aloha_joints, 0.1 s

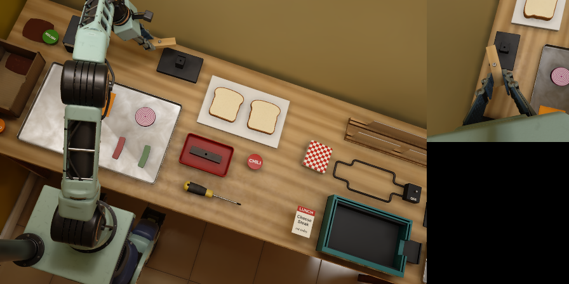R joints -7 43 12 80 -38 58 -82, 645 45 127, 18 -36 -91, -88 -47 1, 25. Torso joints 390. Base. Camera 42 -223 1327, 27 -3 -96, 29 -95 11
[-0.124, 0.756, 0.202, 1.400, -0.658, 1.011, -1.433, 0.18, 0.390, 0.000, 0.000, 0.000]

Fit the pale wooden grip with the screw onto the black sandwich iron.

[-0.132, 0.870, 0.113, 1.226, -0.607, 1.161, -1.244, 0.00, 0.390, 0.000, 0.000, 0.000]
